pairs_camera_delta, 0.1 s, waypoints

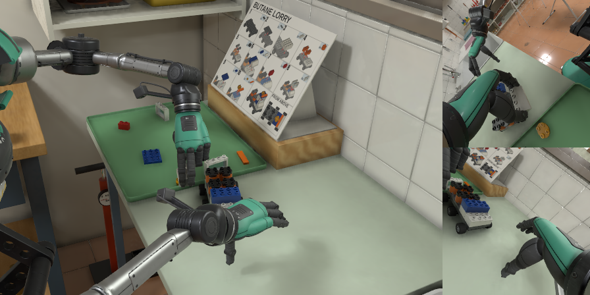R 57 174 932, 20 65 74, 68 -63 37, 96, tips 15 -12 123, 21 106 124, 4 106 125, -13 107 122, -28 104 102. L -82 58 1096, -1 86 50, -17 -50 85, 57, tips 15 -8 125, 24 -81 126, 6 -81 125, -10 -42 57, -22 -42 51. Base. Camera 674, 1 -87 -49

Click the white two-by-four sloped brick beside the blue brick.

R: position x=+0 y=+0 z=+0 ring ring_x=+0 ring_y=+0 ring_z=+0 | L: position x=+34 y=+3 z=-33 rotation rx=+0.1 ry=-25.5 rz=-14.5 grip=-14 thumb thumb_x=+2 thumb_y=-36 thumb_z=-7 index index_x=-1 index_y=+19 index_z=-3 middle middle_x=-1 middle_y=+19 middle_z=-5 ring ring_x=+1 ring_y=+1 ring_z=+0 little little_x=+0 little_y=+0 little_z=-1 | base forward=+0 left=+0 turn_left=+0.0
